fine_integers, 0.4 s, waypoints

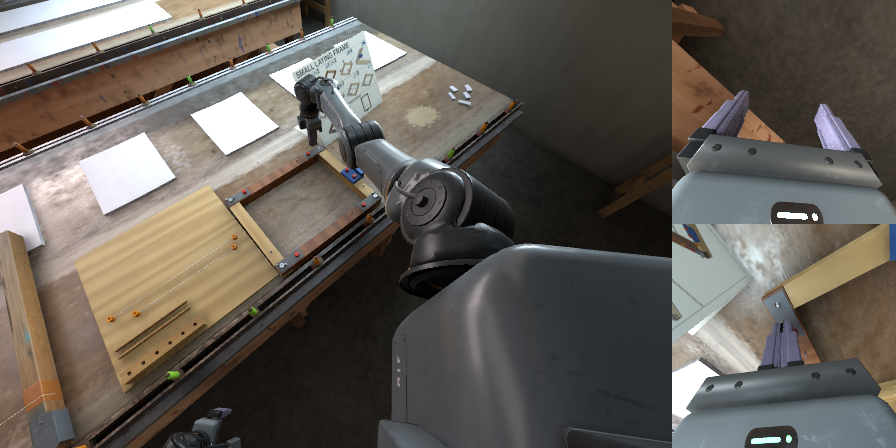R 348 -817 874, 0 0 -100, -50 87 0, 3. L 463 127 693, 0 0 -100, 0 100 0, 94. Base. Head -83 60. Camera 168 -66 1564, 6 -49 -87, -99 -12 0
34844,-81696,87382,-8084,30309,58,276,46262,12702,69321,0,-31414,22,9400,0,0,0,-14509,10516

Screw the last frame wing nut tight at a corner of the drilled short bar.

34355,-82499,86569,-7708,30495,76,22,46306,12811,69341,-1,-31415,-1,9400,1,9,-1,-14506,10516
